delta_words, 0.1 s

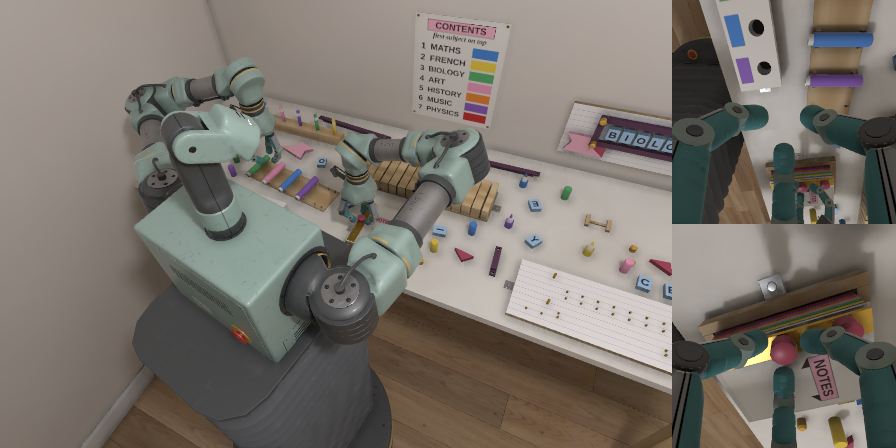R -26 921 780, 0 100 -1, 97 0 24, 29, tips 0 -23 146, 20 11 146, -19 11 147. L -271 781 901, 0 100 0, 9 0 100, 29, tips 0 23 147, 19 -11 147, -20 -11 147. Base. Camera 996, -8 77 63, 99 10 0

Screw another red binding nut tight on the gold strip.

R right 1 away 1 ccw 38 open 1t500501500i500500500m500500500 L right 0 tipaway 0 open 1t500500500i500500500m500500500 B500500500
